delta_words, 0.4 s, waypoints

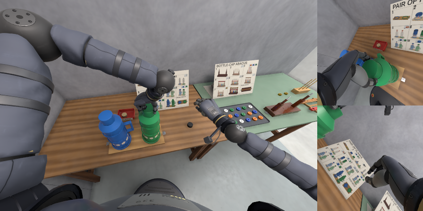R 211 445 384, -13 65 75, -50 -70 51, 1, tips 15 35 124, 16 59 125, 6 44 74, -10 40 66, -21 39 60. L -51 409 328, 10 99 -4, 89 -11 -45, 56, tips 14 -12 124, 24 -82 126, 6 -82 125, -10 -43 56, -22 -42 51. Base. Camera 1482, 0 75 66, 100 0 0

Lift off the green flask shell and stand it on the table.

R away 1 tipaway 0t500500500i500501500m500500500r500499500l501500500 L down 3 ccw 5 close 15t503486499i499506499m500506499r500500501l501501501
